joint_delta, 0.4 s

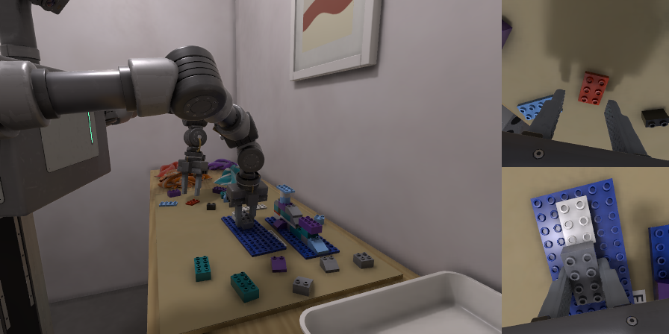R joints 99 -15 -122 68 -48 26 -109, 523 113 36, -7 20 -98, 94 33 0, 31. L joints 109 68 -122 134 -68 5 32, 330 364 56, -10 -18 -98, 86 -51 0, 50. Torso joints 658. Base. Camera 486 -653 361, 7 98 -20, 100 -8 -1

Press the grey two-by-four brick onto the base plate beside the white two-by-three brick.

R497493497491498503501469 L501500500497499503497500 T499 B500500500
